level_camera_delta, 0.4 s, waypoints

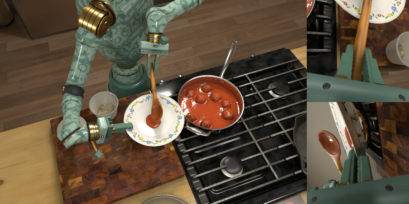R -103 875 460, 90 31 31, -29 95 -10, 3. L -19 839 690, -10 73 -67, -97 -21 -8, 16. Camera 1032, -1 84 54, 100 1 0

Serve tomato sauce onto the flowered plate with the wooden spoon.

R399541464501537499497 L485542475498487551484
